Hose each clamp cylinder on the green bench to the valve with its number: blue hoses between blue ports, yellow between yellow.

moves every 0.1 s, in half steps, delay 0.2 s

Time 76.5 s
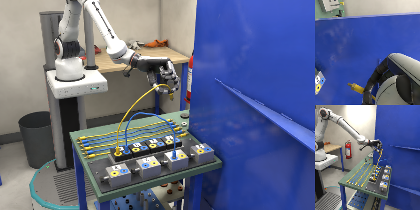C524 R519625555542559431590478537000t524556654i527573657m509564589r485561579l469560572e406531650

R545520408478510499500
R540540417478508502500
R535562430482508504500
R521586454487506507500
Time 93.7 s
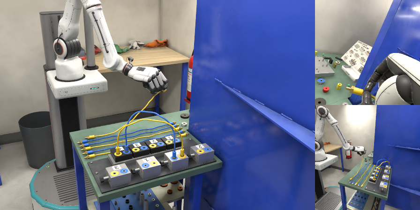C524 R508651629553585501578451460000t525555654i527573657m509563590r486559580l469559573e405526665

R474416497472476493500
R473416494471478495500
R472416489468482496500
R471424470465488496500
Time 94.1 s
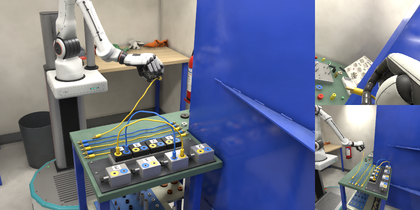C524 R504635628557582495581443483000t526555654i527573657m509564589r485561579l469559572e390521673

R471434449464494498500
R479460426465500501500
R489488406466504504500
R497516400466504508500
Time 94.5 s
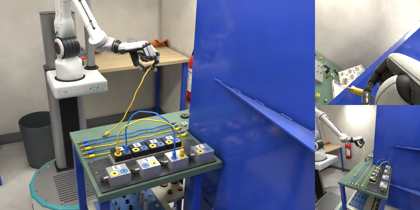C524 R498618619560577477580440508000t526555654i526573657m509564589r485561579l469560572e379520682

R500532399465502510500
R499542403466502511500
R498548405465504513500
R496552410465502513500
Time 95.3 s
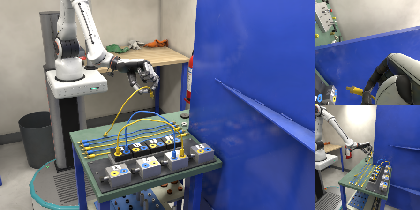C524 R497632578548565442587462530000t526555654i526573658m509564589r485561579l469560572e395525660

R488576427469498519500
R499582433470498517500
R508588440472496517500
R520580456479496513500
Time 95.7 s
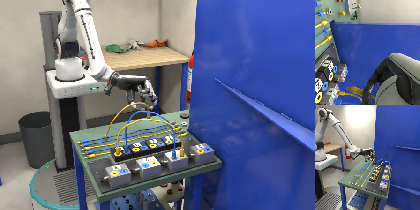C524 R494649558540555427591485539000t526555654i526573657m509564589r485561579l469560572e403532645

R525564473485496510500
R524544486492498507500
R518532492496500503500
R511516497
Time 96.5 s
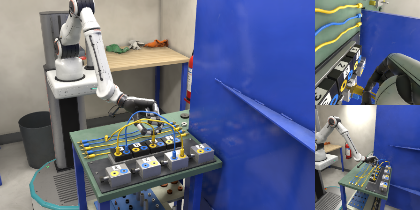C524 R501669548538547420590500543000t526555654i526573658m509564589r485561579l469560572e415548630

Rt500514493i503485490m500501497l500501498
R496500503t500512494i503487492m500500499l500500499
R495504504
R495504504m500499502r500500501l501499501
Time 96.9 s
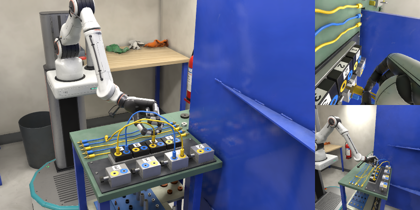C524 R501669548538547420590500543000t526555654i527574658m509565587r486562578l468561571e415548630

R498502503
Rl501500501
hold
hold
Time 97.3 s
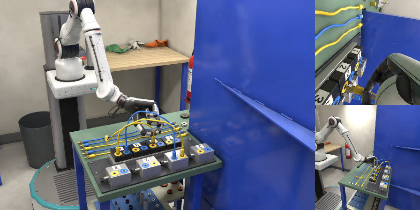C524 R501670549538547420590500543000t526555655i526574658m509564588r486561579l468560571e415548629

hold
R498498499
R498502499
R497508501
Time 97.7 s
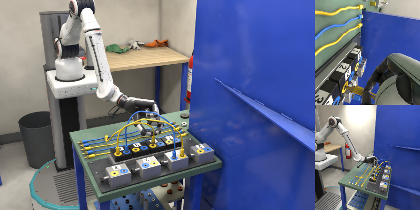C524 R501670549538547420590500543000t526555655i526574658m509564588r486561579l468560572e415548629

R495510502
R494508503
R494510503
R495512504t500515493i503485490
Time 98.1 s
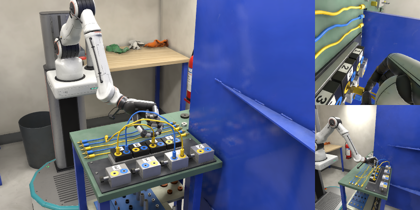C524 R501672548538547420590500543000t526555655i526574658m509564588r486561579l468560572e416549629

Rt501517491i504482488
Rt501520489i504480486
Rt501522488i504478484
Rt502524486i505476482
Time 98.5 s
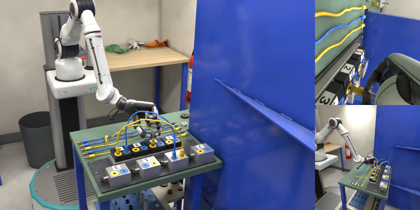C524 R500673549538547420590500543000t526555655i527574658m509564588r486562579l468560572e416550628

Rt503525485i506475481
R496506503
R496514503
R496520503
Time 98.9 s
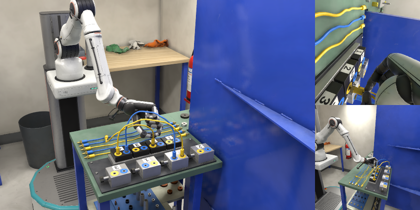C524 R500673549538547420590500543000t526555655i526574658m509564588r486561579l468560572e416550628

R496526503t503525485
R496530503
R496528503
R496528503i506475482
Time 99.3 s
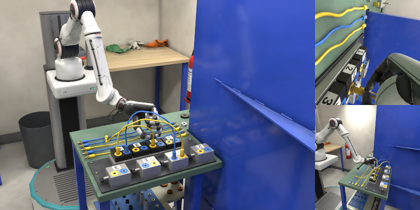C524 R500674549538547420590500543000t526555654i526574657m509564588r486561579l468560572e417551627

hold
Rt503525486
hold
hold
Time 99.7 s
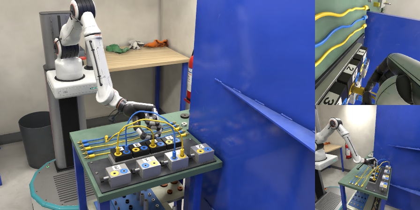C524 R500674548538546420590500543000t526555654i526574657m509564588r486561579l468560572e417552627

R496516503
R496504503
R496496503
R496492503
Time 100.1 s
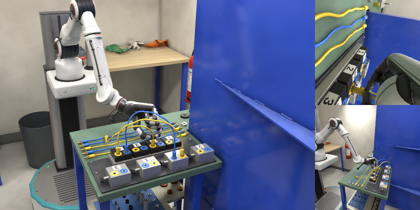C524 R500674549538547420590500543000t526555654i526574658m509564588r486561579l468560572e417552627

R499492502
R499492502498500499500t502522488i505478484
Rt502521488i505479485
Rt502523487i505477483
Rt502524486i505476482
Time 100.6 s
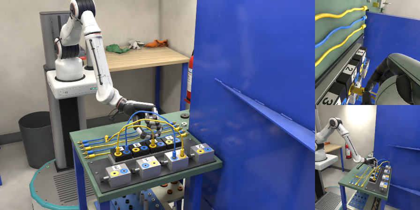C524 R500674549538547420590500543000t526555655i526574658m509564588r486562579l468560572e416551628

R497496501t501516490i504485488m500500503r500499502l501499502
R497498501t499500496i500502495m500498510r500498505l502497508
Rt498489500i498515498m500496512r500496511l501498508
Rt498487501i498517500m499499512r500498507l501497510
R497498505t498487502
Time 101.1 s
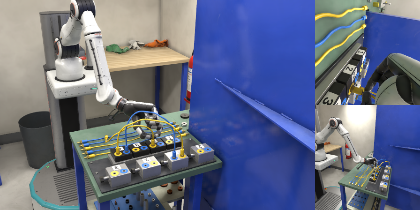C524 R500674549538547420590500543000t526555654i526575657m509563592r486560581l469558574e416551628

R494502510t500495501i499505501m500500503r500500503
R486500524i500500499m500500502
R479500541i500499500r500500503
R476504567t500501500i500499500r500500503
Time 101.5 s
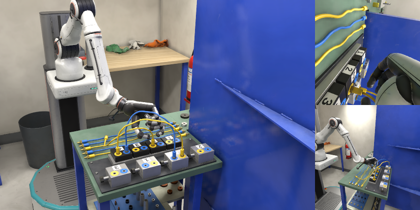C524 R500674549538547420590500543014t524542655i524592657m509561604r486558589l470555584e416550628

R478506588m500501501
R480502604
R477494602503500499500
R454486561511498497500
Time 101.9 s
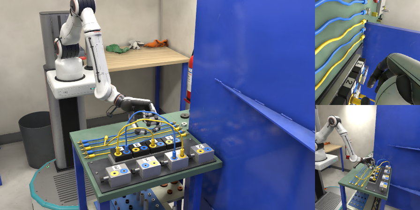C524 R496674560538547420590500543013t524542655i524591657m509561605r486558593l470555584e416546633

R431482516520496493500
R428482494530496492500
R438486492536496493500
R448486491537496496500
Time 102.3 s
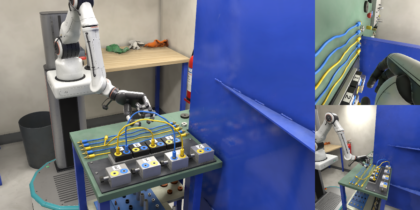C524 R487672577540551424590494544013t524543655i524591657m509562605r486558594l470555584e411540637

R449488489538496498500
R449488489538498501500
R449488489536500505500
R449490492536500509500
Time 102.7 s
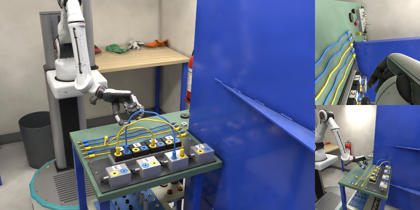C524 R476670576545567441588478543013t524543655i524591657m509562605r486558594l470555584e400537636

R452490491535500511500
R455492491533502514500
R457494492533502519500
R457494492532504520500
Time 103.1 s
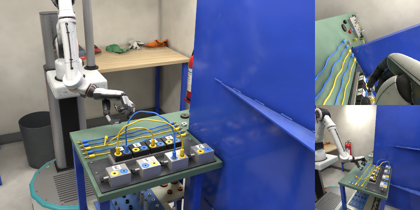C524 R465669576543582462588471537013t524543655i524591657m509562605r486558594l470555584e393535636

R455496491531508522500
R455500491529510526500
R458506493526510526500
R463512493524512527500
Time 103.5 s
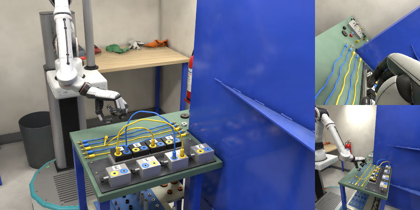C524 R456669576530593481593475528013t524543655i524591657m509562605r486558594l470555584e390535636

R465522492523514529500
R471540495519512527500
R475556495515510522500
R485556498
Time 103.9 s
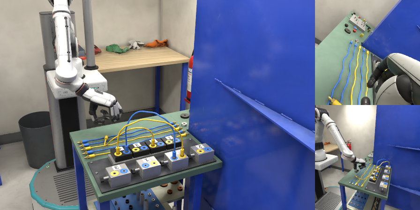C524 R447672575511599498598489517013t524543655i524591657m509562605r486558594l470555584e391536634

R491546500500502504500
R495526502
hold
hold
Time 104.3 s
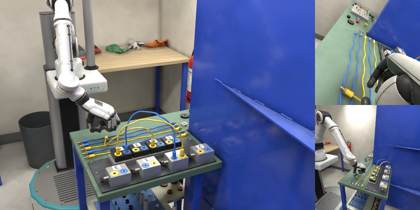C524 R443684575501600506599498512013t524543655i524591657m509562605r486558594l470555584e393542627

R499498502500500500500
hold
hold
hold
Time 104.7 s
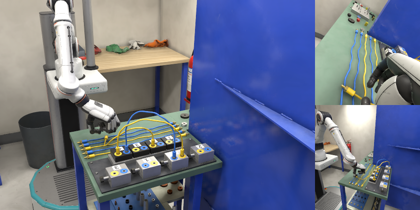C524 R443685575501600505599498512013t524543655i524591657m509562605r486558594l470555584e393542626

hold
hold
R501500503
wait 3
R501524507509504500500t500505500i500495500
R503548511518508501500
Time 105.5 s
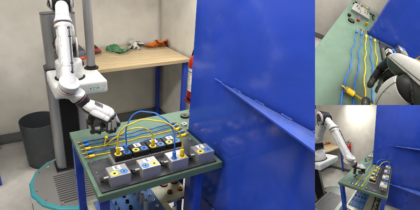C524 R443685575501600505599498512013t524543655i524591657m509562605r486558594l470555584e393542626

R502554508521510500500i501495500
R500540504518510501500t500502500i501494500
R500526504512508500500t500502500
R499514502504504500500t500502500i500494500
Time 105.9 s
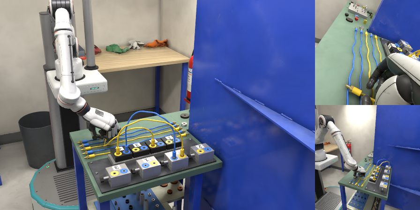C524 R444694577501598518600498506006t524547655i525586657m509562605r486558594l470555584e395549620

R499506502t500503500i500494500
R499502502t500504500i500494500
Rt500504499i501494499
Rt500505499i501494499
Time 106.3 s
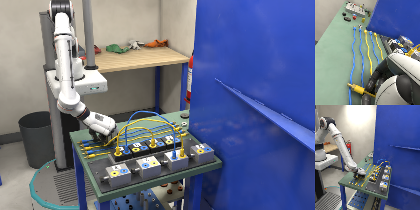C524 R444697578501598521600498503000t524550655i526579658m509562605r486558594l470555584e395552616

Ri501494499
Rt500501499
Rt501510495i502490494m500500498r500500498l500501499
R499500502t503520490i504482488m500499495r500500496l501501496
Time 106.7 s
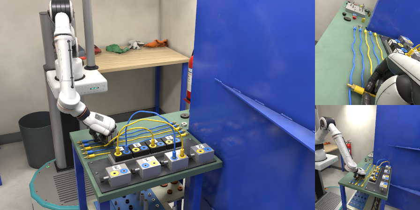C524 R444697577501598521600498503000t524552656i526576658m509562605r486558594l470555584e395552617

Rt504527484i505476482r500500496
Rt503522489i504480487m500500495r500500496l501501496
Rt502517492i503485491m500500495r500500496l501501496
Rt501512495i502489494r500500496
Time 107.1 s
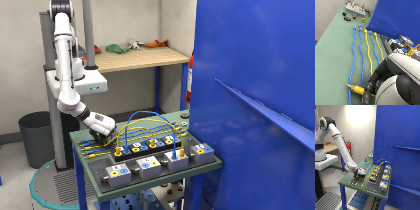C524 R444697578501598521600498503000t525555654i527572656m509561601r486558590l470556581e395552616

Rt501511495i502489494m500500496r500501496l500501497
Rm500500496r500501496l500501497
Rm500500496r499501496l500501497
R500494500498500499500m500500496r499501496l500501497
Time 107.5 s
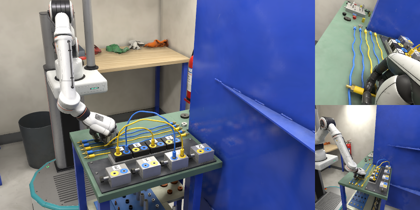C524 R444697578501598521600498503000t526555654i529572656m509561595r486558585l470558576e395552616

R502458497493496496500t500512494m500501497
R507416495485492489500r500502498l500501498
R531400502480488486500t500515492i499486491m500502498
R558410512482486487500t501516491i500485490r500502499
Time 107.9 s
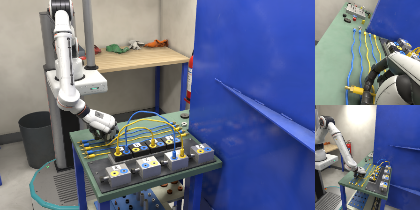C524 R444694577502598519600497504000t526555654i531572657m509562591r486559581l469559573e395550618

R577424518482484487500t501519490i500483488
R583432519483486486500t502521489i503480487
R585438520484486484500t504523487i505478485
R586440519482486483500t504524486i505477484
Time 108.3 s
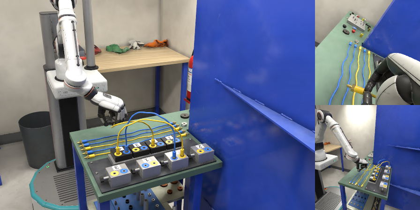C524 R458673578511599503598488517000t525556654i527572656m509564589r486561579l469559572e395539631

R589442518479486484500
R591442517479488484500i505477484
R591444514479490484500
R590446512479490481500
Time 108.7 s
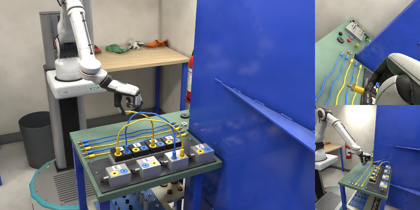C524 R478661581522597490594482529000t525556654i527572656m509564589r486561579l469559572e399534640

R593448506479490481500
R595450503478492483500
R595450498476492482500
R592450492476494482500
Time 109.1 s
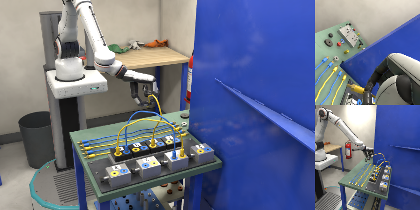C524 R498649581533591477589477538000t525556654i527572656m509564589r486561579l469559572e403532645

R589454481475496484500
R587456471473498483500
R585458459473500483500
R579464446472502484500
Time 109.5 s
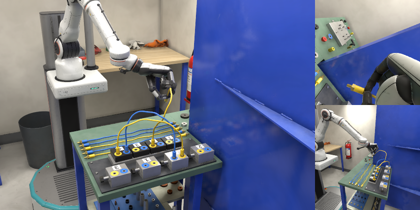C524 R519639578544582463585476546000t525556654i527572656m509564589r486561579l469559572e408533647

R571470435471504486500
R565478426470506488500
R561488417469508490500
R555500411471510490500
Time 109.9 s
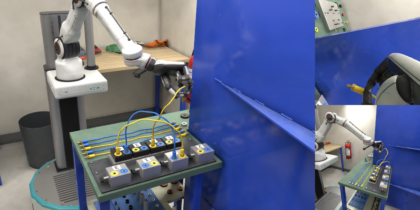C524 R537632564550568447584478550000t525556654i527572656m509564589r486561579l469559572e415538644

R548518410472510493500
R544536414472510496500
R536562433475510500500
R523586455479508504500
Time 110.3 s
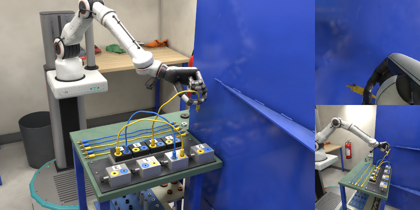C524 R549633545548554431586485548000t525556654i527572656m509564589r486561579l469559572e425549636

R508602482483506509500
R498606499488506509500
R493592508492504507500
R492576509495502504500
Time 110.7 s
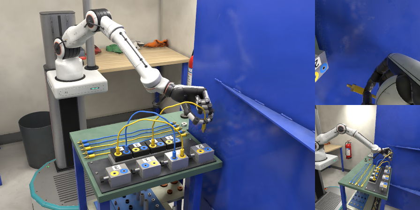C524 R554652536541548422589495545000t525556654i527572656m509564589r486561579l469559572e433563630

R493558508498502503500
R495542504
R496520503
hold
